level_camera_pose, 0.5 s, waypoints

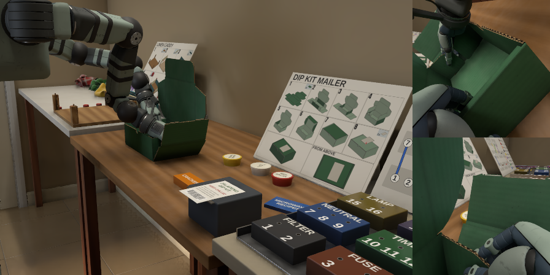R -71 354 1311, 64 64 42, 57 -3 -82, 0, tips 13 33 104, 18 43 106, 3 41 105, -11 40 101. L -205 365 1503, 0 100 -1, -54 1 84, 27, tips 13 -26 104, 18 -66 105, 3 -67 105, -10 -66 102. Base. Camera 1198, 0 25 97, 100 0 0
R482588578564564542557497418000t500500500i500500500m500500500r500500500 L449591626500600499446501584027t500500500i500500500m500500500r500500500 B500500500

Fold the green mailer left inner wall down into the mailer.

R482589578565563543557497418000t502532481i497484493m502488493r500499500 L448593627500600500445500583024t500497500r500499500
